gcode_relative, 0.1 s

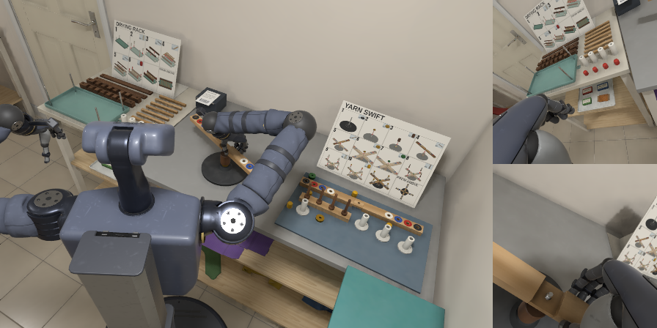R 539 -208 134, 4 2 -100, 64 -77 1, 30, tips 15 23 124, 21 68 126, 4 69 125, -12 68 122, -27 64 109. L 380 372 242, 0 0 -100, -100 0 0, 96, tips 15 12 123, 21 -106 124, 4 -106 125, -13 -107 122, -28 -104 102. Base. Camera -444 -218 1009, 72 -4 -69, 1 -100 7

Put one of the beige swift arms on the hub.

T1 G91 G1 X0.1 Y0.0 Z-2.5 A0.0 B0.0 C0.0 S14.9
